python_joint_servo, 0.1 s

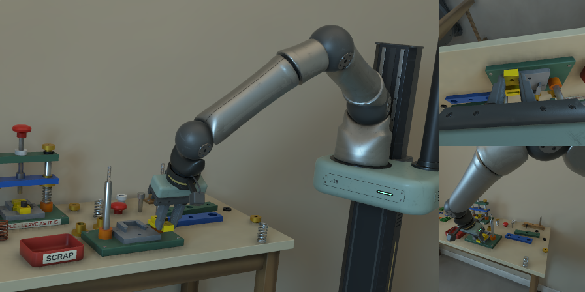R joints -10 64 -32 75 6 53 102, 625 -180 869, -17 -39 -91, 92 -39 0, 23. Torso joints 579. Base. Camera 1640 654 1304, -80 -56 -19, -59 80 9
arm.servo_j([-0.176, 1.108, -0.566, 1.314, 0.105, 0.923, 1.772])
arm.gripper.move(0.023)
torso.move(0.579)
base.move(0.000, 0.000, 0.000)

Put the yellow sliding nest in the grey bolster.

arm.servo_j([-0.129, 1.169, -0.557, 1.199, 0.102, 0.940, 1.744])
arm.gripper.move(0.000)
